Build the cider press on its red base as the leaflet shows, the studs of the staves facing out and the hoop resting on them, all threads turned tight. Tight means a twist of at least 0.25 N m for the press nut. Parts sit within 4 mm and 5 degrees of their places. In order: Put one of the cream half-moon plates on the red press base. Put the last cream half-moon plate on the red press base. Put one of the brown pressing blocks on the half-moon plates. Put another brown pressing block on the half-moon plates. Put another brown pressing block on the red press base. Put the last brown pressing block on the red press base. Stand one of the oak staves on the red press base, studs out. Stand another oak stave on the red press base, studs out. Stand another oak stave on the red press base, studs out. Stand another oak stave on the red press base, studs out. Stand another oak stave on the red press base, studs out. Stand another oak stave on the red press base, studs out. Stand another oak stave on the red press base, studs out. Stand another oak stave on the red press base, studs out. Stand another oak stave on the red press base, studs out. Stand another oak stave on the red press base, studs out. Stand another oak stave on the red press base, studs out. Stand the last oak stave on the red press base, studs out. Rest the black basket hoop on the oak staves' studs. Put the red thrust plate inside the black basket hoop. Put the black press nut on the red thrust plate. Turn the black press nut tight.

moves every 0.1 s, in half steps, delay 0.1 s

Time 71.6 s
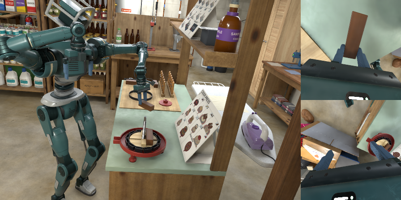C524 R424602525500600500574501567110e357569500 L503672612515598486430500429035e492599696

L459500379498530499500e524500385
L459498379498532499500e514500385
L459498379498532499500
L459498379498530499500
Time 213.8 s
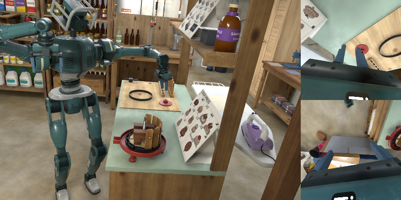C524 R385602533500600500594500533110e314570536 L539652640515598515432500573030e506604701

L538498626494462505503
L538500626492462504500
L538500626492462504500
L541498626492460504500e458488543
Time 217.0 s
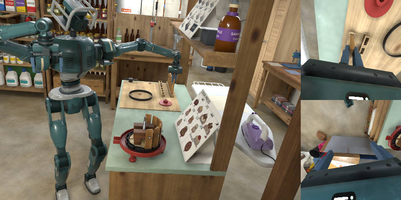C524 R385602533500600500594500533110e314570536 L563666720500600500400500496011e489598723

L476410445500484500500e481484516
L465438416499474502500e479488514
L456470392499468502500e488492509
L451490378499464502500e495496504
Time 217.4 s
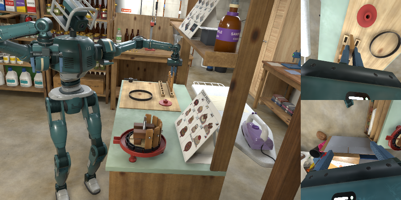C524 R385602533500600500594500533110e314570536 L557649707500600500402500481011e484595726

L447500375499462502500e505502496
L448502373499462502500
L448502373499462502500
L446502372499462502500
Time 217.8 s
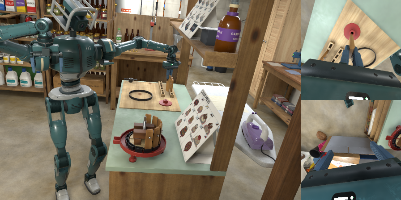C524 R385602533500600500594500533110e314570536 L547649681500600501411501455011e485595726

L447502375497462500500
L447502375499462502500
L447502375499462502500
L449502374499462502500
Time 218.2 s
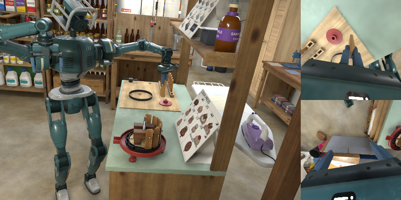C524 R385602533500600500594500533110e314570536 L536649654500600501426501432011e493597718

L451500376499462502500
L450500377499462502500
L447502378500462500500
L447500378500462500500e544526395
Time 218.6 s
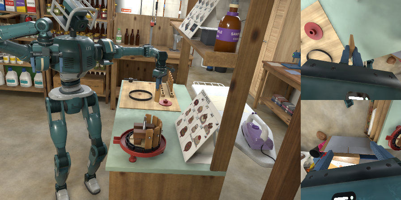C524 R385602533500600500594500533110e314570536 L525649627500600500448500415011e505604702

L450500377499462502500
L453500382499464502500
L461502408500470500500
L474500438500480500500
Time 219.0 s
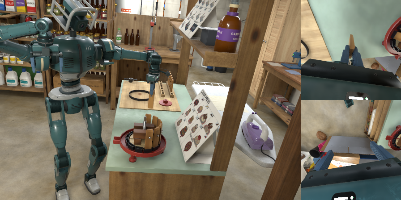C524 R385602533500600500594500533110e314570537 L515649602500600500472500404011e513609679

L487500468500490500500
hold
L500500500498498499500
hold
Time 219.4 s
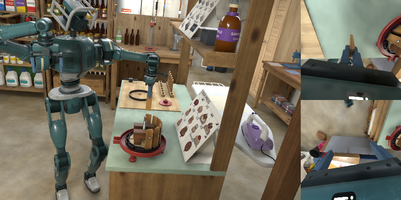C524 R385602533500600500594500533110e314570536 L512649596500600501478501402011e514611669

hold
B501499500
B507495500
B519488500
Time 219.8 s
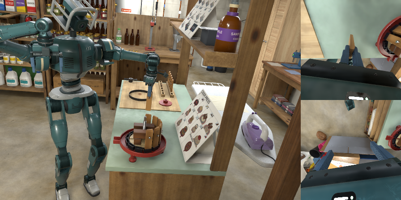C524 R385602533500600500594500533110e314570536 L512649596500600500479500402011e514611670

B533480500
B543474500
B548470500
B547470500
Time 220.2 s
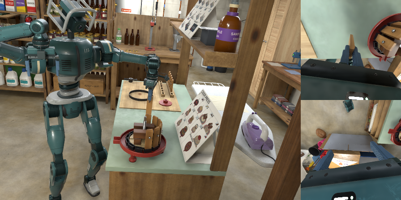C524 R386602516500600500594500533110e315570522 L513649578500600500479500402011e514611656

B541474500
B532480500
B519488500
hold
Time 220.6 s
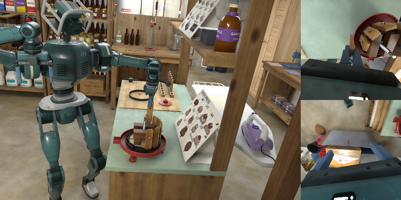C524 R386602496500600500594500533110e315570501 L514649558500600500479500402011e515611634

hold
hold
hold
hold
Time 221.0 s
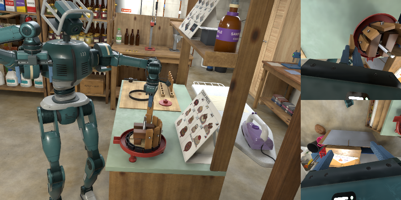C524 R386601496500600500594500533110e315570499 L514649559500600500479500402011e515611633

hold
hold
hold
hold
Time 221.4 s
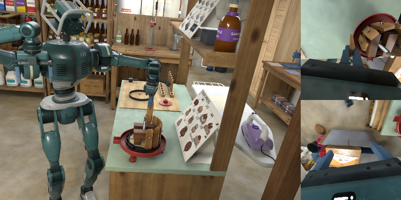C524 R386602496500600500594500533110e315570499 L514649559500600500479500402011e515611633

L496476499
L485456496
L461458486
L432474474e500488463
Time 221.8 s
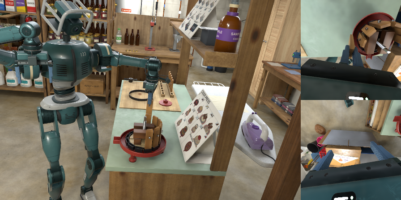C524 R386602496500600500594500533110e315570499 L512643558500600500479500402011e515609632

L407488457e499482442
L394498441e497472425
L399500424500500503500e488478403
L414498408e477486390
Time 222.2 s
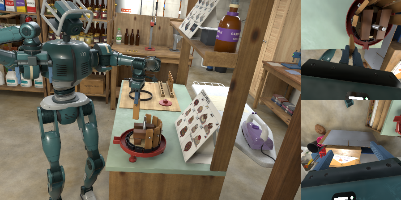C524 R386602496500600500594500533110e315570499 L492641548501600500479500402011e515606620

L439500391
L466502379
L499502374
L527500378498502499500
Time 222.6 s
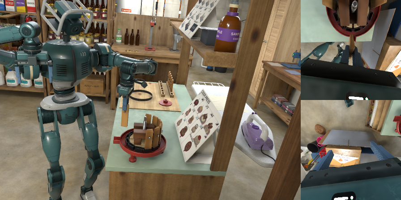C524 R386602496500600500594500533110e315570499 L481641524500600501479501402011e509603596

L552500394
L568502416
L579504452
L579510485
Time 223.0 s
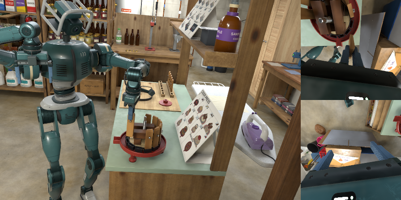C524 R386602496500600500594500533110e315570499 L492641504500600501478501402011e498601578

L562534501
L538558506
L516566505
L506556502
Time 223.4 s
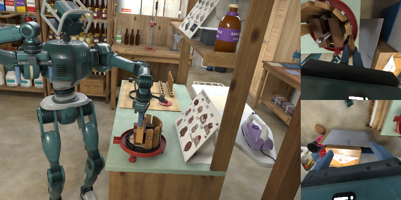C524 R386602496500600500594500533110e315570499 L502650503500600501478501402011e497603578

L502532501
hold
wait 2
L499500502
L498502506498500499500
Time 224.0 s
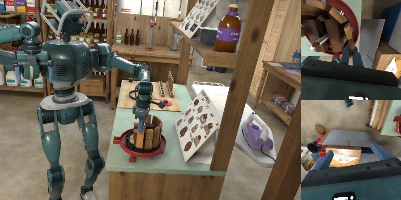C524 R386602496500600500594500533110e315570499 L503655504500600500478500402011e498607579

L497504508
L498508506
L499510504
L499510502
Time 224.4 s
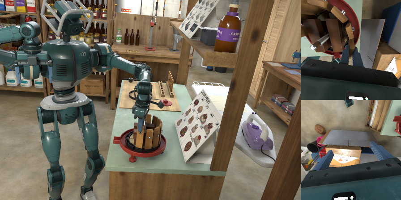C524 R386602496500600500594500533110e315570499 L502656505501600500478500402011e499607581

L500510500
L500510500
L500510500
L500510500
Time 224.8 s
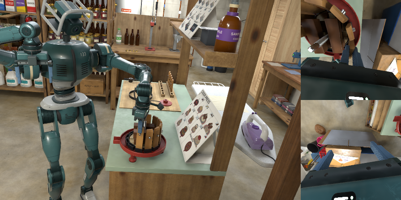C524 R386602496500600500594500533110e315570499 L502658505501600500478500402011e499608581

L500510500
L500510500
L500512500
L500512500
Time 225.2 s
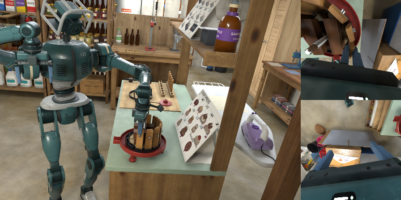C524 R386602496500600500594500533110e315570499 L502661505501600500478500402011e499609581

L500508500
hold
hold
L500504500500500500513
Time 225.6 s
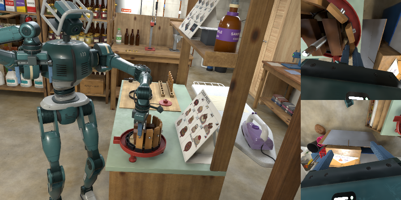C524 R386602496500600500594500533110e315570499 L502662505501600500478500402011e499610581

hold
hold
hold
L500486500
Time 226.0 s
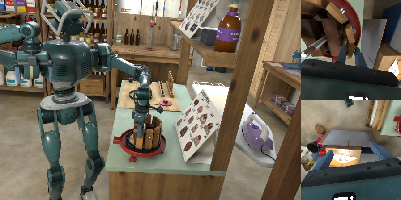C524 R386602496500600500594500533110e315570499 L502663505501600500478500402024e499610581

L500458500
L502432507
L507420520498504499500
L515428546500510497500
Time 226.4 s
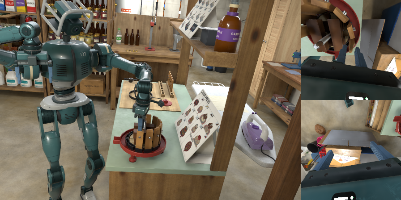C524 R386602496500600500594500533110e315570499 L503653506501600499478500403024e500607581

L529454582500516497500
L538480606500522497503
L544494621500526497500
L543500625500526497500
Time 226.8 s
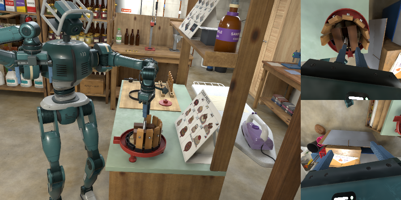C524 R386602496500600500594500533110e315570499 L509644524504600498465499406027e509603596

L544502628498526496500
L544502628498526496500
L544502628498528496500
L543502625500528497500
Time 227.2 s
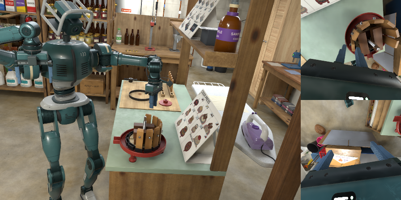C524 R386602496500600500594500533110e315570499 L518644551506600495448499415027e515604624

L545502626500526497500
L545500626498526496503
L543500625498526496500
L542500624498526496500
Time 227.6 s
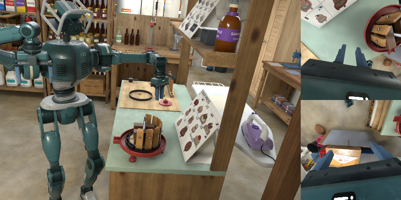C524 R386602496500600500594500533110e315570499 L528644578508599492432499427030e512604652

L543500625498526496500
L545500624497526498500
L545500624497526498500e436490585
L545498624495526496503e437498573
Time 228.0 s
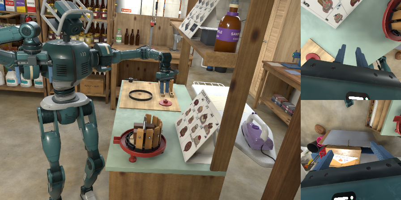C524 R386602496500600500594500533110e315570499 L537644604508599488419499441030e499601675

L543498625495526496500
L543500625497526498500
L543502625498528496500
L543500625498528496500
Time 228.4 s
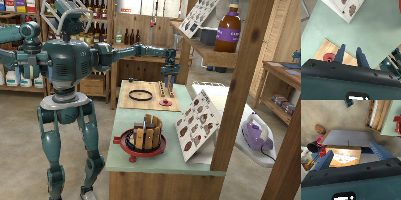C524 R386602496500600500594500533110e315570499 L546644631507598483409499458033e486601689

L543500625497526498500e477508518
L543500625497526498500
L545500624497526498500
L543504622497526498503
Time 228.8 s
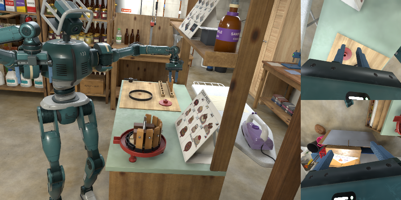C524 R386602496500600500594500533110e315570499 L555644658504598479403499476033e481601693

L541514618497526498500
L536536602498522499500
L526566572501516498500
L516580542501510498500e522520484
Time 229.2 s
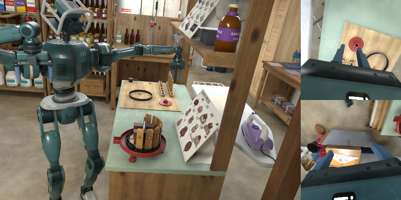C524 R386602496500600500594500533110e315570499 L562650681501597475400499492036e485601689

L508574519
L504552505
L501524498
hold
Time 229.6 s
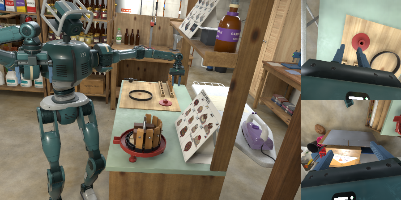C524 R386601496500600500594500533110e315570499 L564663685501597475400500496036e489605687

hold
L500500500
B497502500
B489506500
B478513500
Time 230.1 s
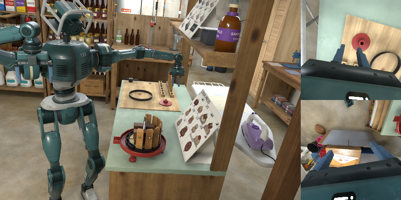C524 R386602496500600500594500533110e315570500 L564663685501597476400500496036e488605687

B466521501
B456527501
B450530501
B447532501
